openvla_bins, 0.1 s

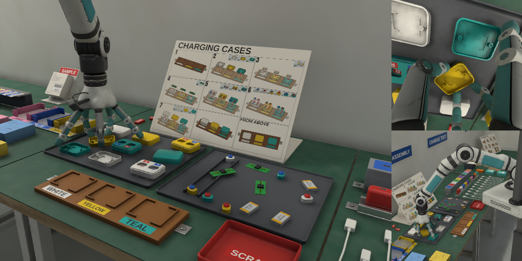R -266 18 944, -2 94 34, -31 -33 89, 55, tips 0 -35 147, 106 -34 135, 22 30 146, -20 29 147, -106 -34 135. Base. Camera 370, 2 -94 -35

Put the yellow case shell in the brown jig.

128 125 127 128 128 128 66 128 128 128 128 128 128 128 128 128 128 128 128 128 128 128 128 128 128
